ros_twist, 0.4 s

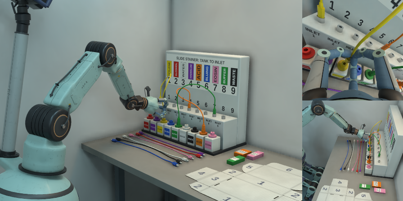R 715 214 152, 95 1 -32, -1 -100 -5, 2, tips 0 -12 133, 7 3 131, -3 6 130. Base. Camera -595 -1218 610, 63 75 -21, 76 -65 0

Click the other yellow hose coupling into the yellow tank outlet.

twist: {linear: {x: -0.001, y: -0.004, z: -0.021}, angular: {x: 0.19, y: 0.16, z: 0.00}}
gripper: {position: 0.000}
thumb: {thumb_x: 0.000, thumb_y: 0.003, thumb_z: -0.001}
index: {index_x: 0.000, index_y: 0.000, index_z: 0.000}
middle: {middle_x: 0.002, middle_y: 0.000, middle_z: 0.000}
cmd_vel: {linear: {x: 0.000, y: 0.000}, angular: {z: 0.000}}
